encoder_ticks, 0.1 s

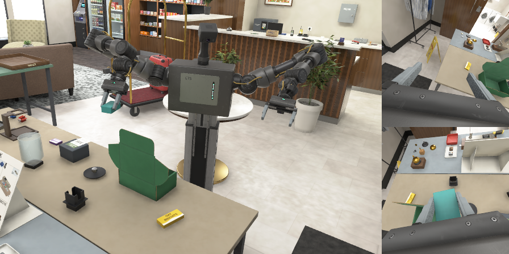R joints 141 49 -118 127 -73 -9 -10, 545 -343 405, 67 -7 -74, -11 -99 0, 49. L joints 21 122 -23 143 -15 -15 -56, 449 402 398, 84 -22 -50, -23 -97 4, 110. Torso joints 755. Base. Camera 1779 254 904, -90 -16 -40, -19 98 5
3651,2609,703,3493,1215,1946,1934,49,2287,3435,1786,3674,1876,1881,1416,110,755,0,0,2048

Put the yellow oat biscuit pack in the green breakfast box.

3651,2607,703,3493,1214,1947,1936,38,2289,3434,1783,3674,1876,1882,1415,110,755,-10,1,1976
